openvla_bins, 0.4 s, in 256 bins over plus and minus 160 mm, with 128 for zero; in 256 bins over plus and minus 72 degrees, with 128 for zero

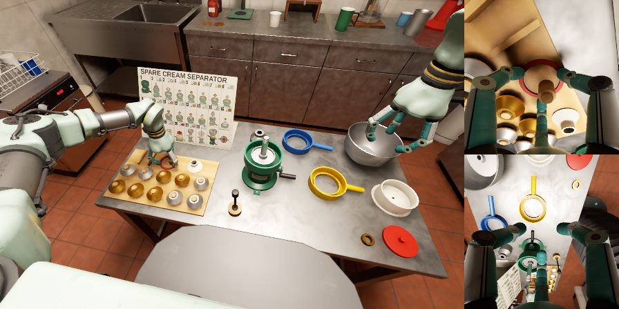R 383 -41 477, 0 64 77, -61 61 -51, 53, tips 0 -35 147, 30 17 146, -30 18 147. L -261 22 794, 0 64 77, 19 -75 63, 57, tips 0 34 146, 33 -19 146, -33 -19 146. Base. Head 11 50. Camera 1411, 0 -64 -77

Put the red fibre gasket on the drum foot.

128 128 128 128 128 128 96 128 128 128 128 128 128 128 128 128 142 111 104 128 128 128 76 128 127 127 127 129 127 129 128 127 128 128 128 128 128
